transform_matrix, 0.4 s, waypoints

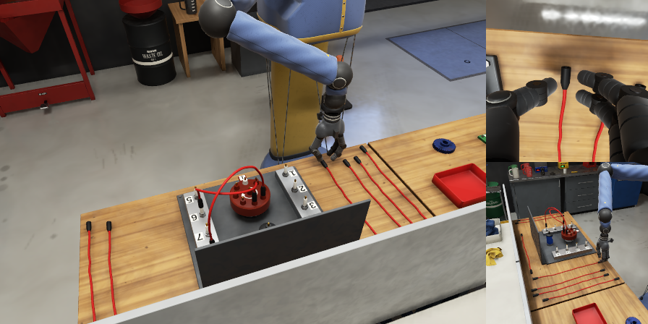R 670 -241 54, 0 0 -100, -1 100 0, 27, tips 0 -26 177, 15 24 178, -15 24 178. Base. Camera 1611 -833 1003, -72 19 -67, 29 95 -4
matrix: -1.000 -0.014 -0.002 0.670 -0.014 1.000 0.001 -0.241 0.002 0.001 -1.000 0.054; gripper: 0.027; thumb: 0.000 -0.026 0.177; index: 0.015 0.024 0.178; middle: -0.015 0.024 0.178
base: 0.000 0.000 0.000

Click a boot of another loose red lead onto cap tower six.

matrix: -1.000 -0.006 -0.004 0.673 -0.006 1.000 -0.006 -0.243 0.005 -0.006 -1.000 0.024
